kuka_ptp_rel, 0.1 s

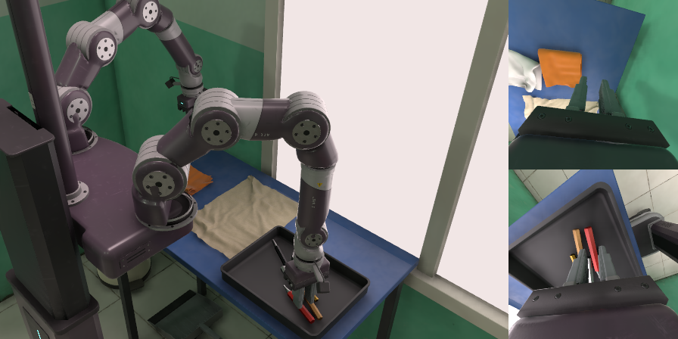R joints 46 45 33 102 -2 0 -115, 276 -410 50, -1 1 -100, -95 32 1, 22. L joints 7 43 17 87 0 28 -96, 515 243 163, 8 1 -100, 100 1 8, 25. Torso joints 811. Base. Camera -444 -913 1041, 60 56 -58, 69 -72 1

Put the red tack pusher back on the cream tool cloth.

R: PTP_REL {A1 -0.08, A2 0.51, A3 0.07, A4 -0.33, A5 -0.01, A6 -0.25, A7 0.09}
L: PTP_REL {A1 -0.02, A2 0.05, A3 0.01, A4 -0.01, A5 -0.02, A6 -0.04, A7 0.04}
